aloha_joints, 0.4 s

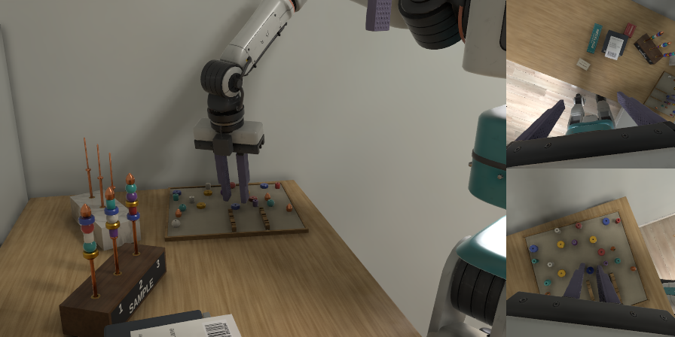R joints 40 111 -80 113 -96 63 -24, 165 -581 36, -22 -13 -97, -52 85 0, 28. L joints 130 2 -92 77 -50 98 -103, 370 -51 403, 0 0 -100, 0 -100 0, 128. Torso joints 382. Base. Camera 770 158 416, -63 -71 -32, -75 66 0
[2.275, 0.039, -1.610, 1.343, -0.880, 1.712, -1.799, 1.00, 0.693, 1.941, -1.388, 1.971, -1.674, 1.095, -0.424, 0.22, 0.382, 0.000, 0.000, 0.000]

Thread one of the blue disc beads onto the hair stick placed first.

[2.275, 0.039, -1.610, 1.343, -0.880, 1.712, -1.799, 1.00, 0.679, 1.912, -1.406, 1.951, -1.694, 1.068, -0.408, 0.22, 0.382, 0.000, 0.000, 0.000]
